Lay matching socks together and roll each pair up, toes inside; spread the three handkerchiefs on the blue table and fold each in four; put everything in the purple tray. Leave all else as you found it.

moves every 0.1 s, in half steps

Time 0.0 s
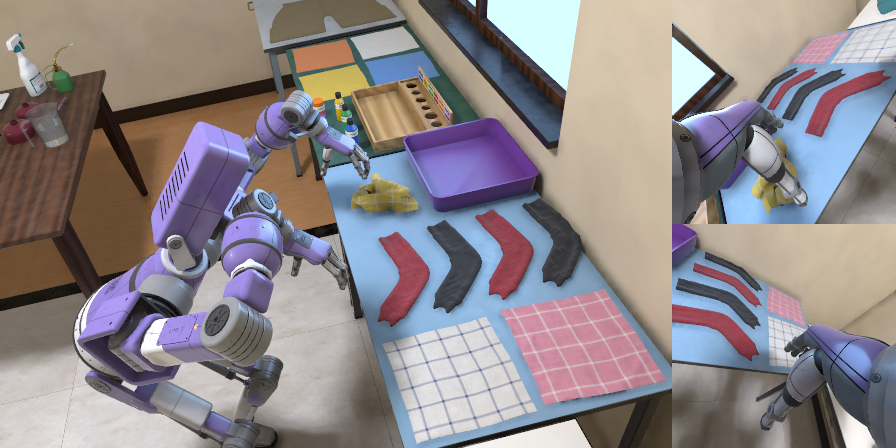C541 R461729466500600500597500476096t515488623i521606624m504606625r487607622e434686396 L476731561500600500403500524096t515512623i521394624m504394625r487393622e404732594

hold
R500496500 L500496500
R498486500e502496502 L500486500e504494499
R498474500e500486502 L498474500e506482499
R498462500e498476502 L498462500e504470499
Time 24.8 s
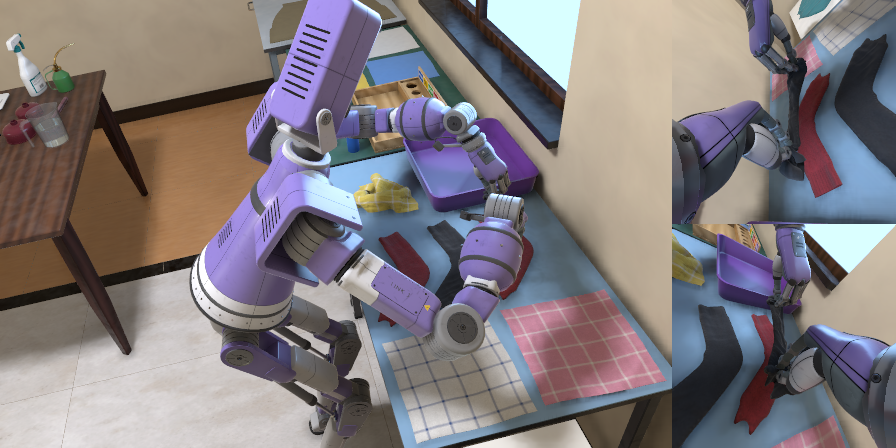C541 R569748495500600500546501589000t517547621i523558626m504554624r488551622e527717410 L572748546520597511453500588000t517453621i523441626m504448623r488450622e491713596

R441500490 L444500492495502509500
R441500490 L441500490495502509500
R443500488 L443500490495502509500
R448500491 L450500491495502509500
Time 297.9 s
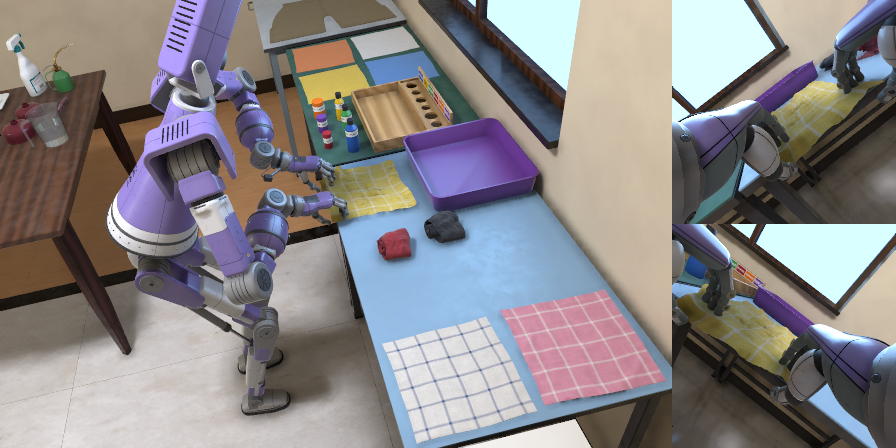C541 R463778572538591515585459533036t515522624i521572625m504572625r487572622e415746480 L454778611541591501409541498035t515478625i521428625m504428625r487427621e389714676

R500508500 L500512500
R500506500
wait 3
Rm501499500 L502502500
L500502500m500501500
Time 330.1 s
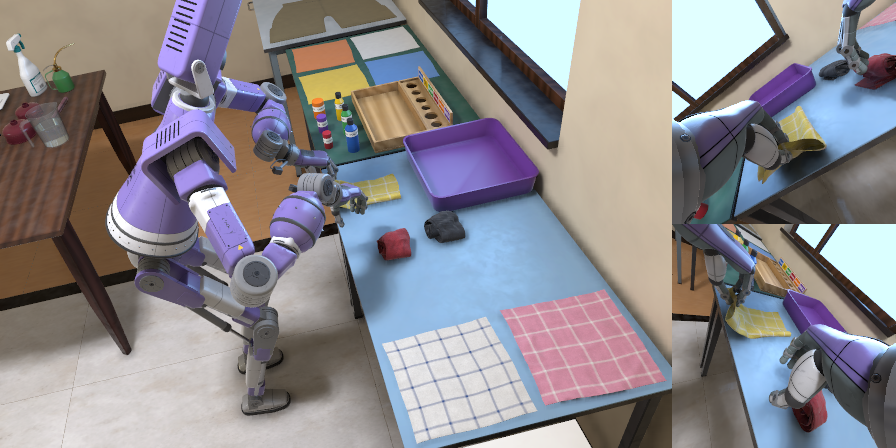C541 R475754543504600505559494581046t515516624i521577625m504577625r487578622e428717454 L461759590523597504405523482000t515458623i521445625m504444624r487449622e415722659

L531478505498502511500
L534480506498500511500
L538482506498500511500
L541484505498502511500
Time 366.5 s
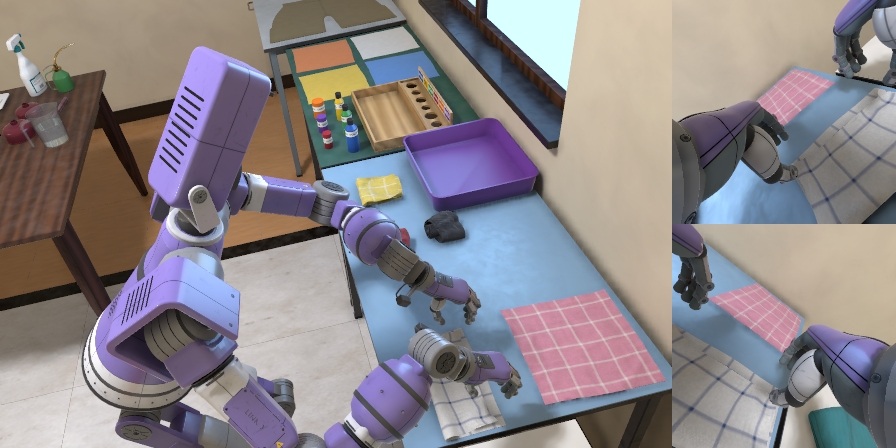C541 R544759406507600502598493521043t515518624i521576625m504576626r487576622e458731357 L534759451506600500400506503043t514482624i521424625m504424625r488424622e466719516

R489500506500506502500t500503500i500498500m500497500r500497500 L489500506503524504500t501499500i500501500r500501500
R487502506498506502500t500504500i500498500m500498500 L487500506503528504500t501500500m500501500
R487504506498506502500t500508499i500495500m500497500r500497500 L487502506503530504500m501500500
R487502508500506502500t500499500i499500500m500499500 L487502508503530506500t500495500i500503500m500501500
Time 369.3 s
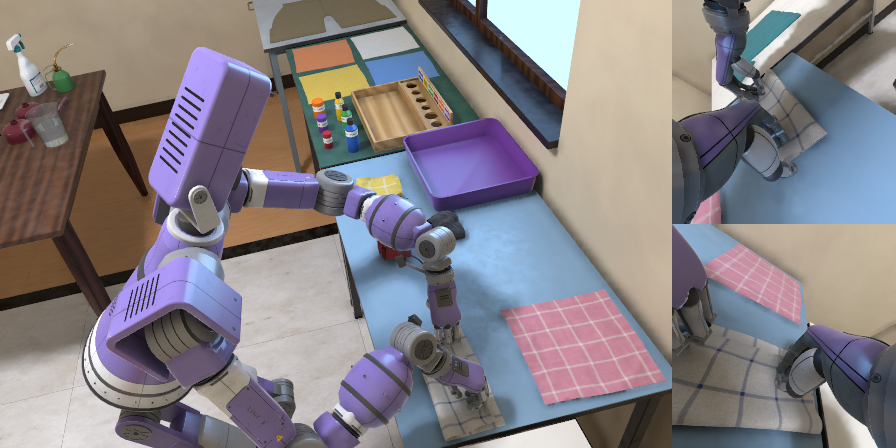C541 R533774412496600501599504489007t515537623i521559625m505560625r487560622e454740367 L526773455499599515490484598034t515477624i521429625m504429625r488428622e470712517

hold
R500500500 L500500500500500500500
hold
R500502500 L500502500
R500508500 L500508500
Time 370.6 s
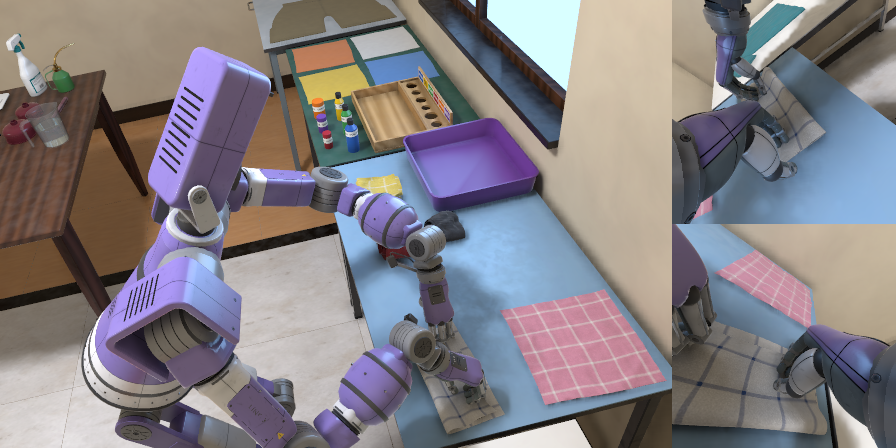C541 R533776418497600500600503499010t515534624i521559625m504559625r487560622e454741368 L521775459498599515481485597033t515477624i521429625m504429625r488428622e467714522

R497504531500484500500i501501501 L476504525500484502500
R500504533500482500500 L474504527500484502500
R498504535500482500500 L472502527502482502500i501499500
R498506537500482502500i500502501 L470502528502480502500
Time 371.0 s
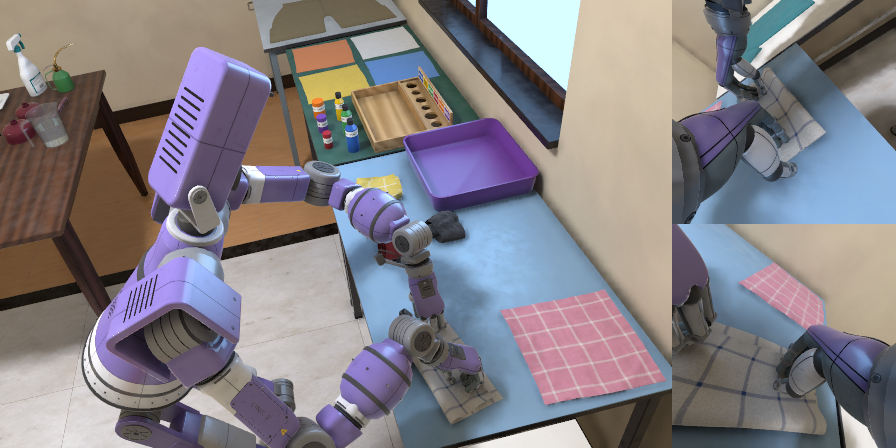C541 R532776424497600499599503511009t515534624i521558625m504559625r487560622e455741370 L516775464495599515469484594033t515477624i521429626m504429626r488428622e462714530

R497504539500480502500i500503501 L470502528500480500500
R497504539500478502500 L472502527500480500500
R497504539500478500500 L470502526500480502500m500500499
R497506541500478500500i500504501 L470500526500480502500
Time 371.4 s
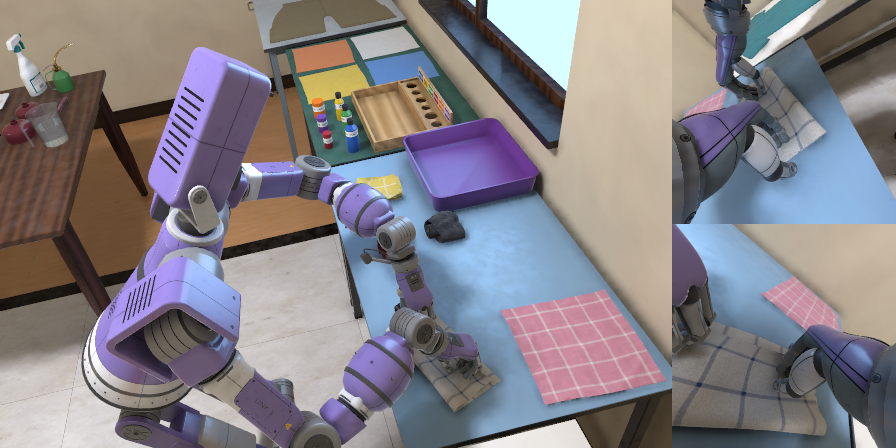C541 R532776432497600499597503525010t515534624i521558625m504559625r487560622e457740373 L510775469493599514456485588033t515477624i522428625m504429625r488428622e456714537

R498506543500478500500 L470500526500478500500
R498504543500478502500 L472500525500476500500i500501500
R496504543500476502500 L472500523500476500500i499501500
R496504545500476500500i501504502 L471502521500478500500
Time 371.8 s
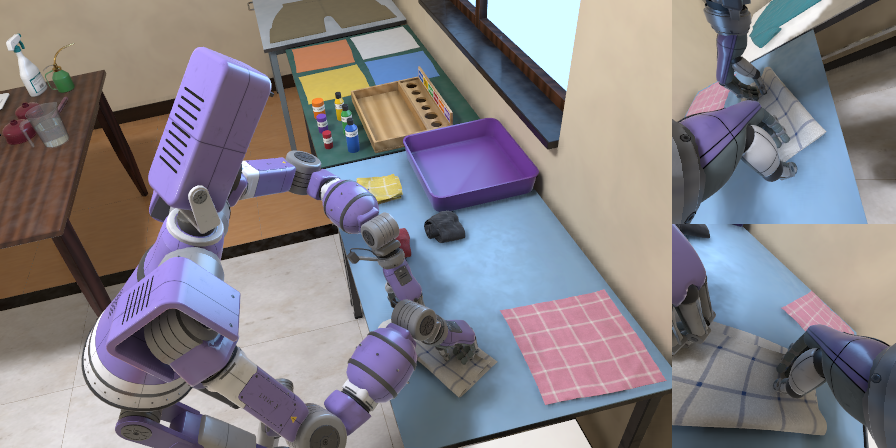C541 R531776441497600499591503540010t515534624i521559625m504559625r487560622e460739376 L504775474491599512442485580033t515477624i521429626m504429625r488428622e449714544

R496504545500476500500 L471504521500478500500
R496506547500476500500 L471506521500476502500
R496506545498476502500 L471508521502476502500
R496506545498476502500i500504500 L473506519502476502500
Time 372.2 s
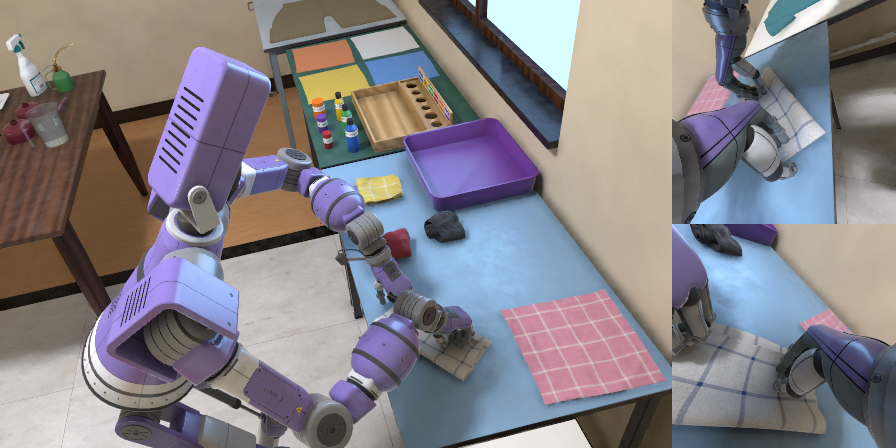C541 R531776450497600498583503555010t515534624i521559626m504559625r487560622e463738381 L498775478489599511429485569033t515477624i521430625m504429625r488428622e443714548

R496506545500474502500 L473504517500476502500i501500500
R496506545500474500500 L475504517500476502500
R496504543500476500500 L474502515502476502500i501499500
R494504544500476500500 L476502512502476502500
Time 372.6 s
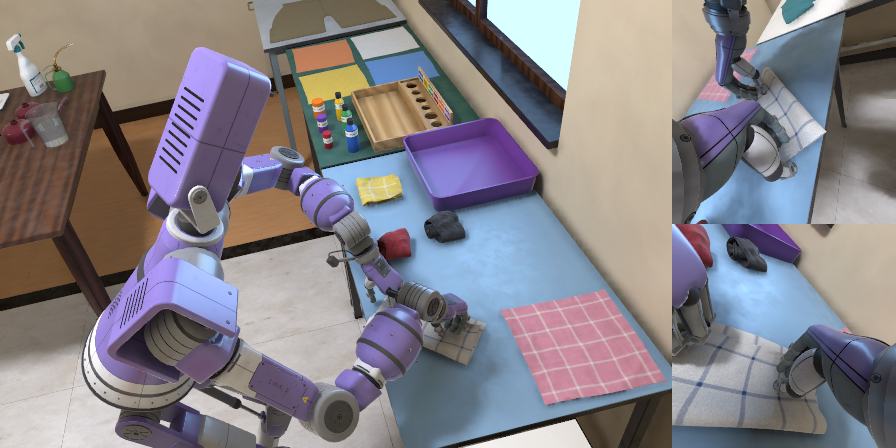C541 R530776459498600498573503569011t515534624i521560625m504559625r487560622e466736386 L493775481487599509418484556033t515477624i522429625m504429625r488428622e437714551

R494504544500474500500 L478502512500476500500
R495506541500474500500 L480502512500476500500
R495506541498476502500i500502501 L479502510500476502500i499500500
R495506540498478502500 L483504507500476502500
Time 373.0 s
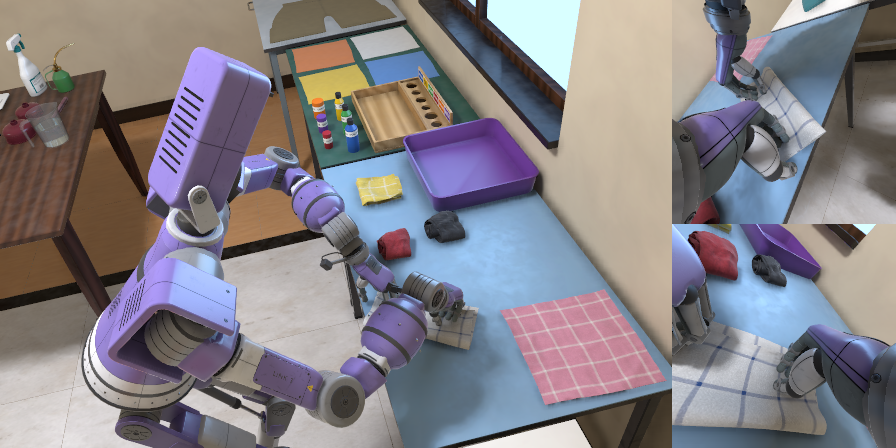C541 R529776467498600497560504580010t515534624i521559625m504559625r487560622e469734391 L488775482486599506410484541033t515477624i521429625m504429625r488428622e433715553

R493506540500476500500 L485504507502476500500
R492506536500476500500 L487504506502478500500
R494506534500478500500 L487504504500480502500
R494506536500478500500i501505502 L487504504500480502500
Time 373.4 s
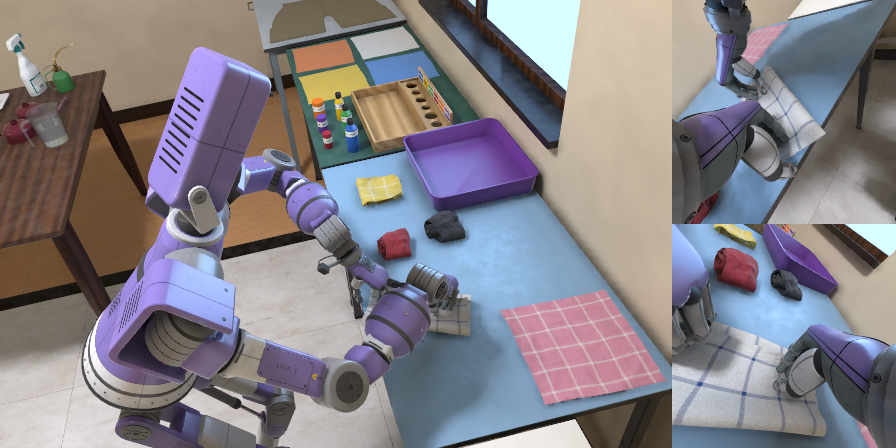C541 R528776475499600497546503589010t515534625i521558625m504559625r487560622e471731397 L486775483485599504405485526033t515477624i521429625m504429625r488428622e431717553

R496506533498478500500 L488504502500480502500
R493506532498478500500 L490504500500480502500i500500501
R495506527500480502500 L492504499502480500500
R494506525500482502500i501506501 L494504499502482500500
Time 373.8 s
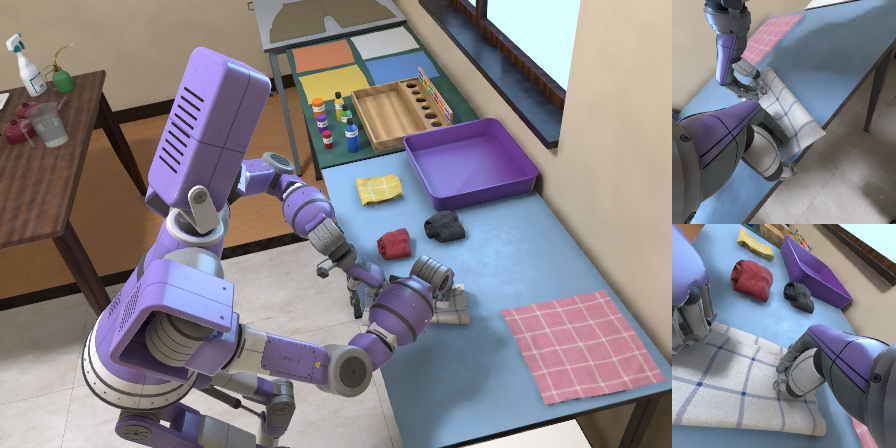C541 R527776481499600497533503594010t515534625i521558626m504559625r487560622e473728402 L484775483485599502402485512033t515477624i521429626m504429625r488428622e429719552

R494506525498482500500 L493506497500482502500
R494504523498482500500 L493506497500484502500i501500500
R496504521500482500500i500505501 L495504497500484502500
R495506519500484500500i500505501 L495504495500484502500
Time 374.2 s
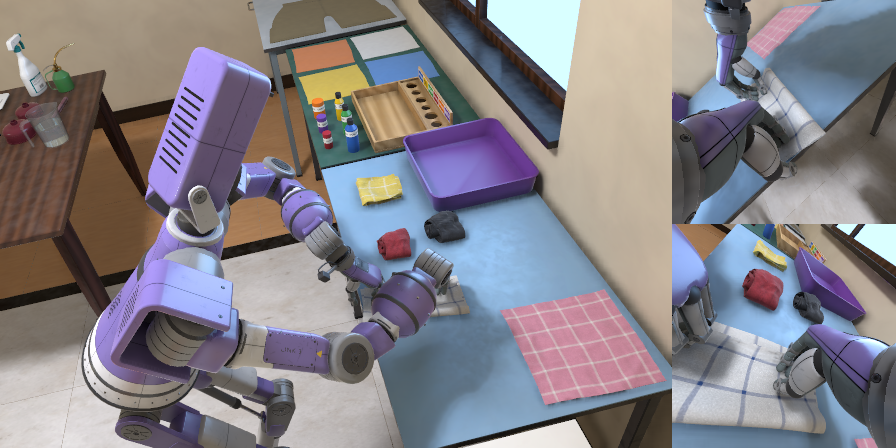C541 R526776485500600497521503598011t515534625i521560625m504559625r487560622e475726407 L483775483485599500401485500033t515477624i521430626m504429625r488428622e429721550

R497506517500484500500 L497506492500486502500
R496504513500486500500i500504501 L499504492500486502500
R498504511498488500500 L501504492500488502500i500499500
R497504507498492500500
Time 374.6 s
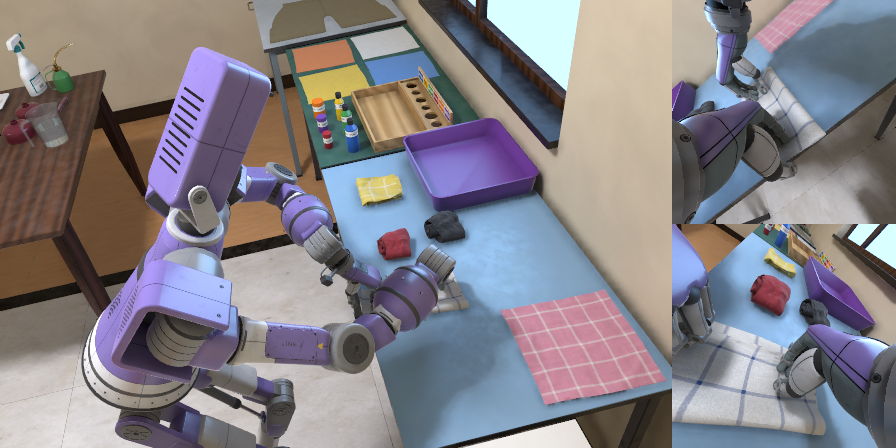C541 R525776488500600496512504599011t515534625i521561625m504559625r487560622e475723411 L483775481485599498402485491032t515477624i521430625m504429625r488428622e430724548

L500504498500498502500i500498500
Ri500503501
hold
R500502500 Lt500502500i499495500m500498500r500498500
R502488500e507492493 L498502498501502496500
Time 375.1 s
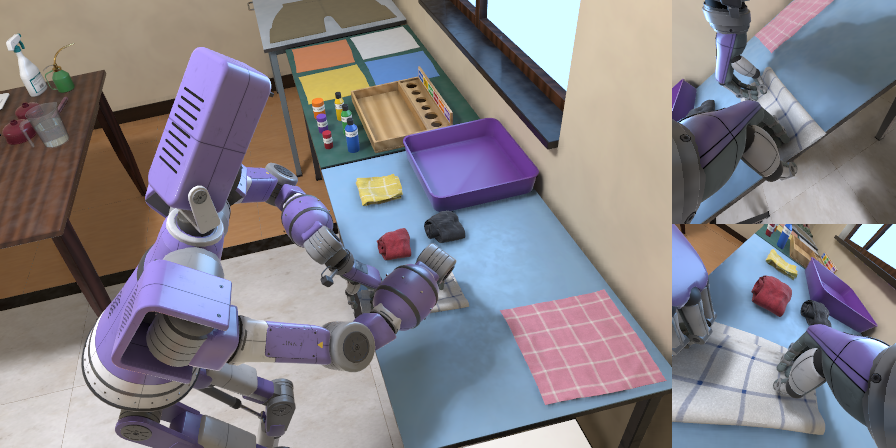C541 R525776488500600496511504599011t515534624i521561626m504559625r487560622e476723412 L482775481485599498402485490033t515477624i521430625m504429625r488428622e430725547

R502472500t500499500m500501501r500501500e515484483 L496498499502502489500t500503500i499493500m500497500r500497500
R502458498i500499500e520476478 L494494499504500487500t500503500i500493500m500497500r500497500
R499458494t500498500i500499499m500502500r500502500e520476474 L492494499503500485500t500503500i500496500m500497500r500497500
R502464467502510500500i500498499e513492449 L493498497503500481500t500503500i501500500
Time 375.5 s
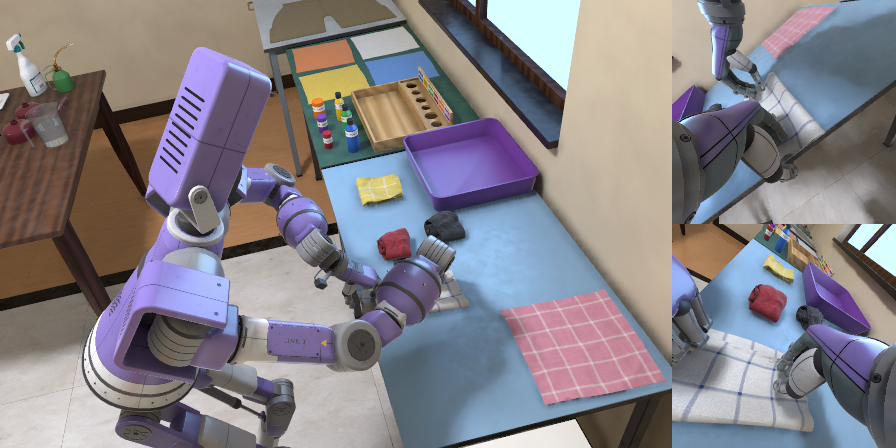C541 R525769488500600496511504599013t515533625i521562626m504561626r487561622e479719408 L482774481493600500401493490042t515481624i520422625m504425625r488424622e428725548

R503474438502518500500t500498500i500500499m500502500r500502500 L494506499502500475500t500503500i501500500m500497500r500497500
R506476420502524500500 L496508499503500471500
R504478422504524501500t500498500i500502500m500502500r500502500 L494510499503500473500t500503500i500498500m500497500r500497500
R505480424504524501500 L494508499503498473500
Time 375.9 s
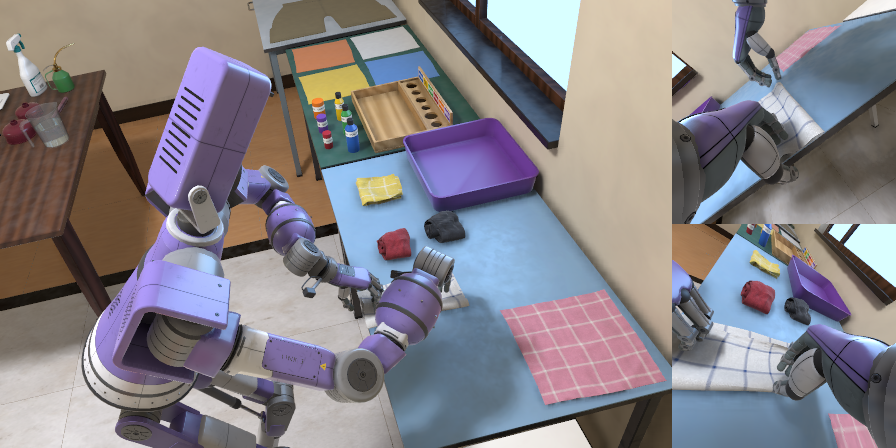C541 R526763474500600498526502597016t515531625i521562625m504563625r487563622e479722392 L481775481512599502401512490047t515484624i521422625m504422625r488422622e423727548

R506478420502524500500t500498500i500502500m500502500r500502500 L494510499503498471500t500503500i500498500m500498500r500498500
R506478422502524500500 L496510499503500471500r500498500
R504480422502524500500 L496510501501500473500
R498486423502524500500 L498510500502500479500
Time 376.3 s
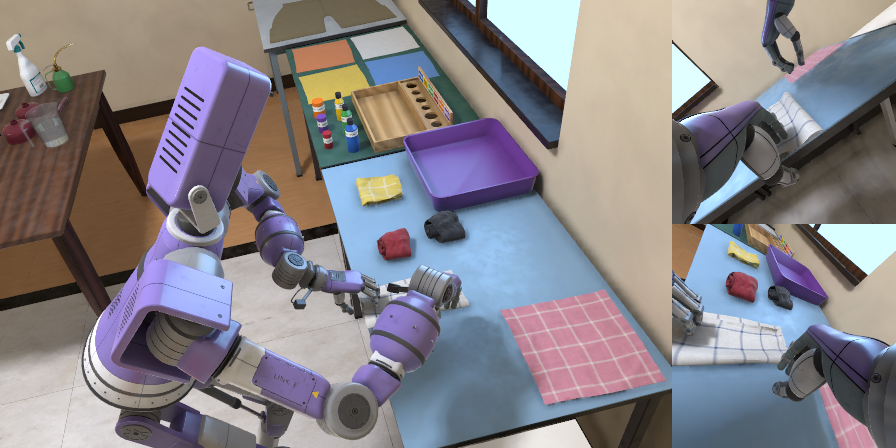C541 R527759458500600500543500591020t515529625i521564625m504564625r487565622e475723376 L481777481531595504406531490051t514486624i521420625m504420625r488419622e416730548

R495492424502524500500 L498510500501498486500
R492496422502526500500 L500512500502500487500e497506496
R490498423502526500500 L500512500500500490500
R488498423502526500500 L500512500502500489500
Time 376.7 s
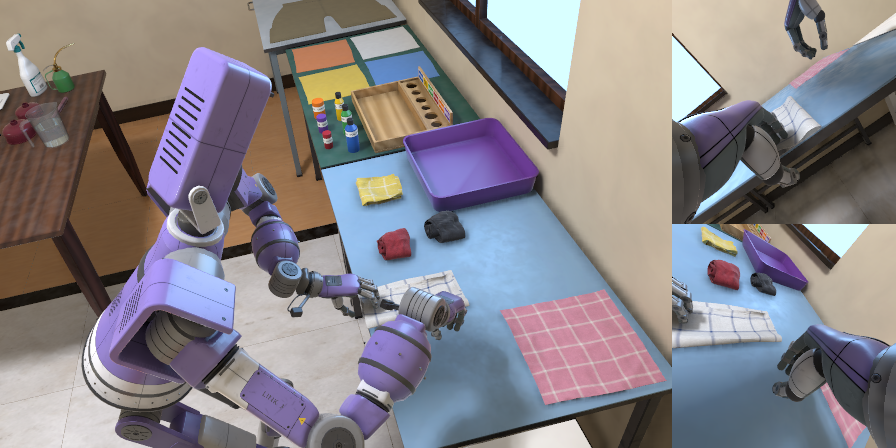C541 R526757442501600502558498581020t515529625i521564625m504564625r487565622e469725362 L481779481540591505409540490051t514486624i521420625m504420625r488419622e415731547

R491496428502524498500 L498510498500500490500
R494498454502516500500 L500508500501500494500
R499500484500506500500 L500506500
L500504500500500500500m500500501
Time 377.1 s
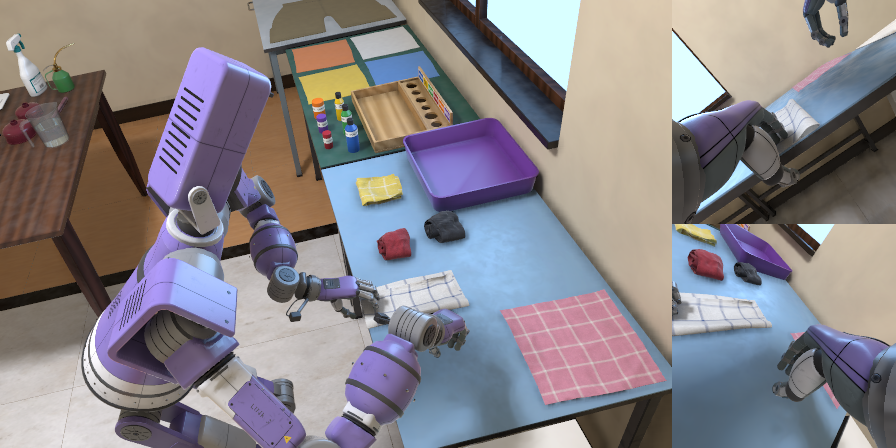C541 R525757432502600503567496574020t515529625i521564625m504564625r487565622e463725355 L481780481545589506411545490052t514486624i521420625m504419625r488419622e414732546

hold
Li499500501
Lm500501501
R500500500
L502506502
Lm500502500
